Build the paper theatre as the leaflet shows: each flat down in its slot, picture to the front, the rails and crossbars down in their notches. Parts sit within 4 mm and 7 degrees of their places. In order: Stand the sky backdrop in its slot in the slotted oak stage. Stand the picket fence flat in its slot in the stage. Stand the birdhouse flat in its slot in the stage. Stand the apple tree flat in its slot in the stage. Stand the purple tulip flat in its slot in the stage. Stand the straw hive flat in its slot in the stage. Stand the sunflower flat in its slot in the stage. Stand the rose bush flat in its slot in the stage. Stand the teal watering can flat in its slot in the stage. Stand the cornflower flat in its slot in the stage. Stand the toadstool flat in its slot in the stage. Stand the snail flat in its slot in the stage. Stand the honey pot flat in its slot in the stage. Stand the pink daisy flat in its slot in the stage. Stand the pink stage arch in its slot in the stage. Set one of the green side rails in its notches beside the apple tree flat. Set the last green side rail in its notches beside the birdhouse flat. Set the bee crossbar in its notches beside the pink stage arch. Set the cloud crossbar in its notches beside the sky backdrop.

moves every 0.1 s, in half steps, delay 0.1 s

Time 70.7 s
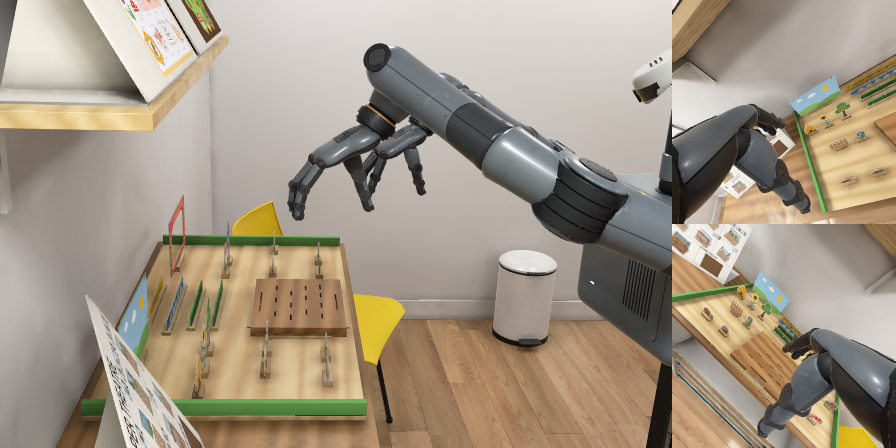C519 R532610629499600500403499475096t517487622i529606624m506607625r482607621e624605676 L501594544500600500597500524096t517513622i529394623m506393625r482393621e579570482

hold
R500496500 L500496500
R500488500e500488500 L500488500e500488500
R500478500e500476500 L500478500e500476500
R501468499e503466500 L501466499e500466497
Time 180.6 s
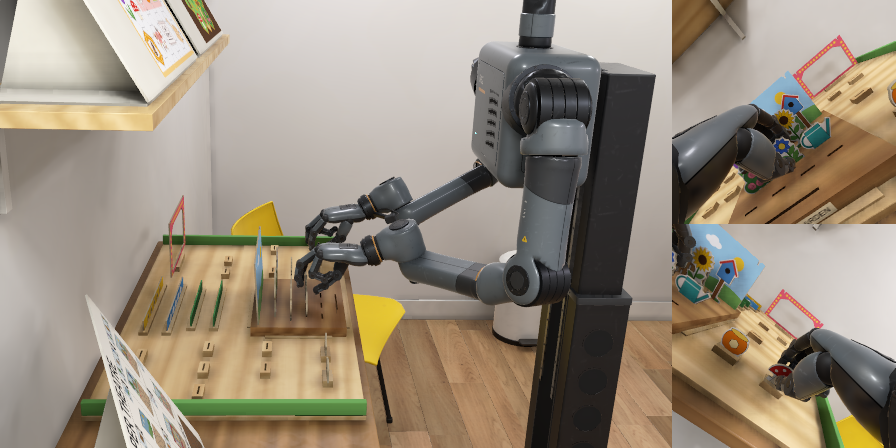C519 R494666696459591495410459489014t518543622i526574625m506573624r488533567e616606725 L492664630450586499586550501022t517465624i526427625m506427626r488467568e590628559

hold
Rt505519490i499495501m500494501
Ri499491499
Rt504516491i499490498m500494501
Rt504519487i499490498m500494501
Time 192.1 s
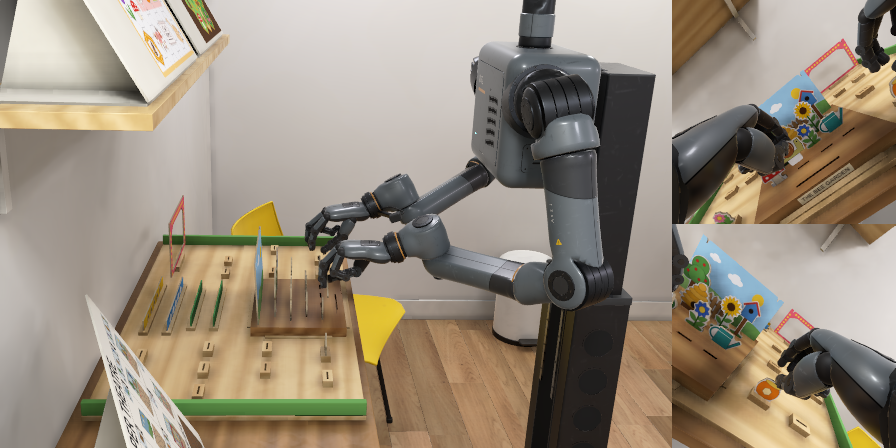C519 R495658673458591495410458491014t518545622i526574625m506576625r488533567e610607727 L503659621451587501587549500000t521442613i525432625m506435628r488467568e606626552

hold
hold
Rt499494502i500496500m500495500
Rt499491502
hold
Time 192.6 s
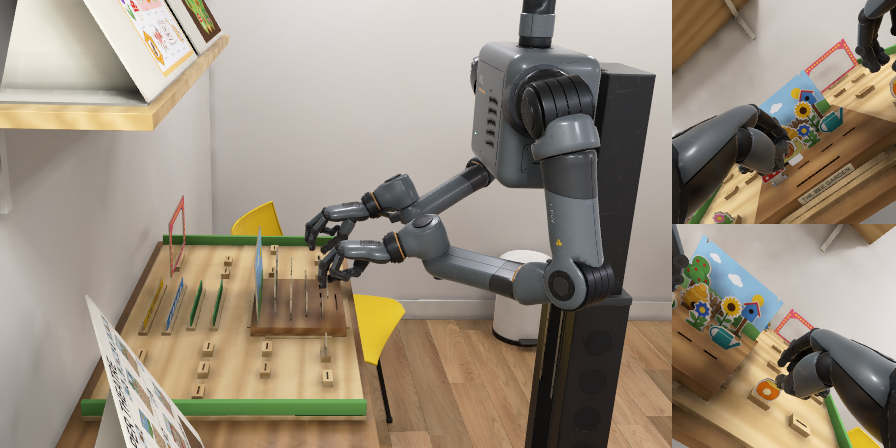C519 R495658673458591495410458491014t518544622i526573625m506575625r488533567e610607727 L503659621451587501587549500000t521442613i525432625m506435628r488467568e606625552

hold
hold
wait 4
R500502500 L500502500
R497506500 L499506501499498504500
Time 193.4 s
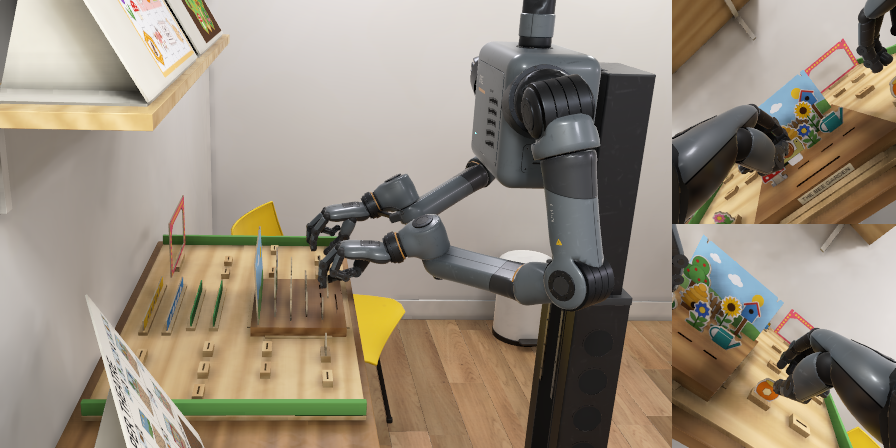C519 R495658673458591495410458491018t517536624i526570625m506571625r488533567e610607727 L503659621451587501587549500000t521442613i525432625m506435628r488467568e606625552

R497510500501500499500 L497510500499496507500
R499510499 L497510500500496506500
R500510500 L497510500499496504500
R500510500 L497510500499498504500
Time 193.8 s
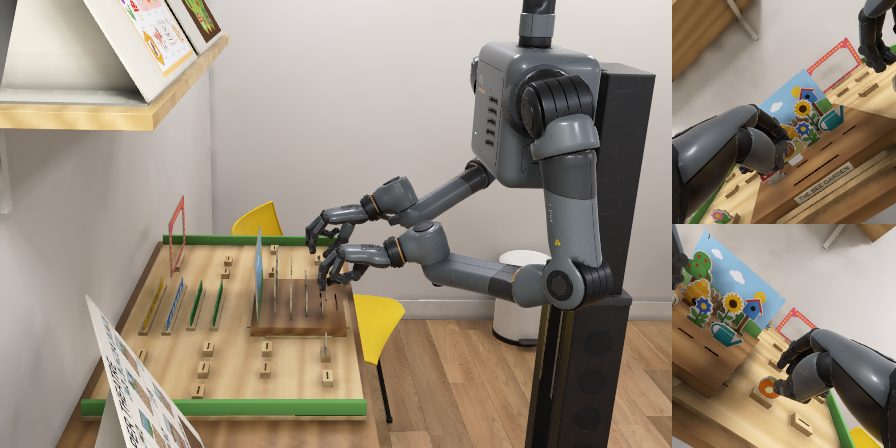C519 R494660673459591496409459491018t517536624i526570625m506571625r488533567e609608727 L502661621448585499585552502000t521442613i525432625m506435628r488467568e606626553

R500510500 L497510500499498504500
R500510500 L494508500
R500510500 L492508500
R500510500 L493508499
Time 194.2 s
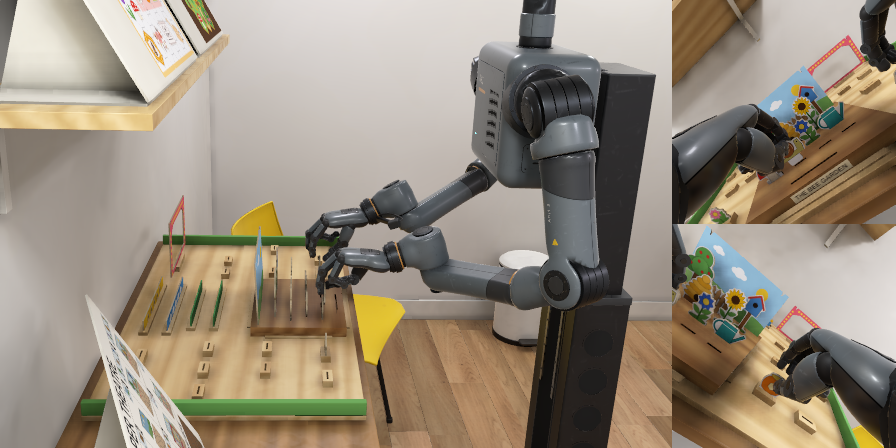C519 R494662673459591496409459491018t517536624i526570625m506571625r488533567e610609726 L501663621446584497584554502000t521442613i525432625m506435628r488467568e604626553

R500510500 L496508499
R500510500 L497508500
R500510500 L497506500
R500508500e497500500 L497504500
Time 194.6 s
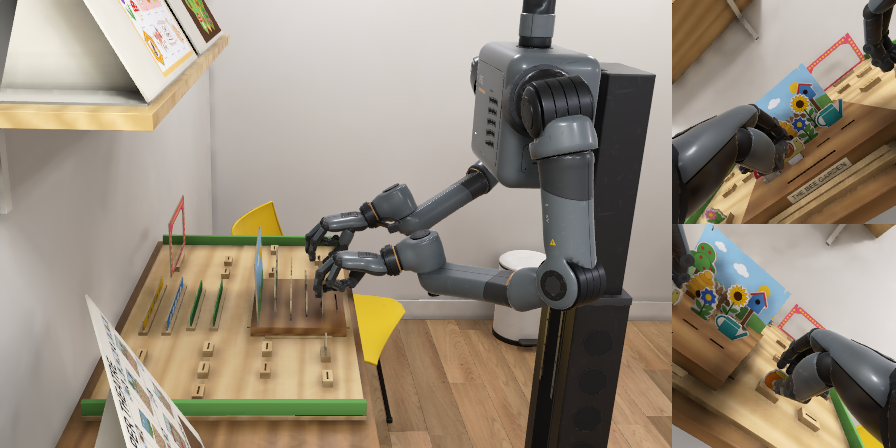C519 R494664673459591496409459491018t517536624i526570625m506571625r488533567e610610724 L500665621446584497584554502000t521442613i525432625m506435628r488467568e603626554

R500508500 L497504500
R500510500 L500506500
R500510500 L501508499
L501510499
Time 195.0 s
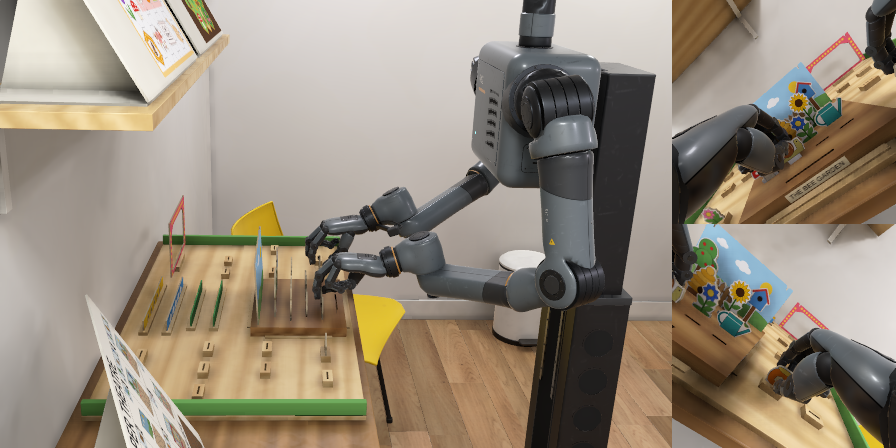C519 R494666673459591496409459491018t517536624i526570625m506571625r488533567e610610724 L500665621446584497584554502000t521442613i525432625m506435628r488467568e603626554

L500508500
L500508500
L500506500
hold
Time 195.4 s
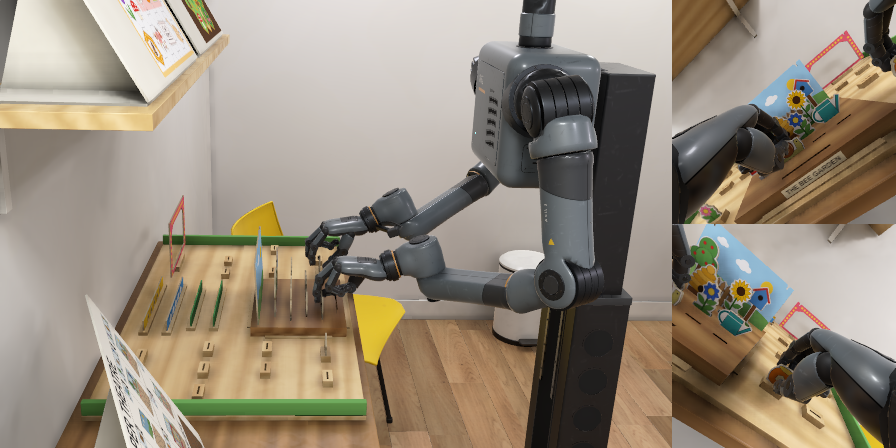C519 R494667673459591496409459491018t517536624i526570625m506571625r488533567e610611723 L500667621446584497584554502000t521442613i525432625m506434628r488467568e602626554

hold
Lt501496498i500501500m500498500
Lt497512507i501493500m500493500
L500502500t496518509m500494499
